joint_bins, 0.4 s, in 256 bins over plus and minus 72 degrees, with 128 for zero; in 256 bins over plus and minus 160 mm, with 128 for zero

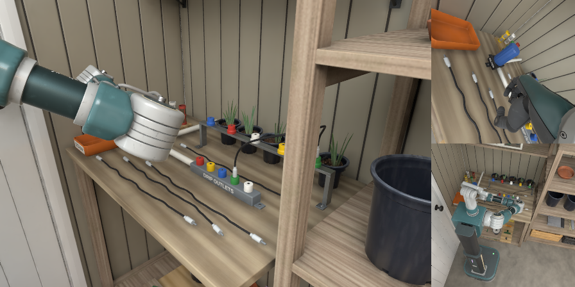R joints 59 24 -86 117 24 -82 54, 451 72 108, 11 -16 -98, 83 56 0, 14, tips 17 26 107, 17 68 107, 7 43 74, -10 40 66, -21 39 60. Torso joints 750. Base. Camera 113 -748 480, 57 71 -41, 78 -63 -2

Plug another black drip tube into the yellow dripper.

113 107 133 117 116 121 162 39 128 128 128 128 128 128 128 128 128 128 128 128 128 128 128 127 128 128 128
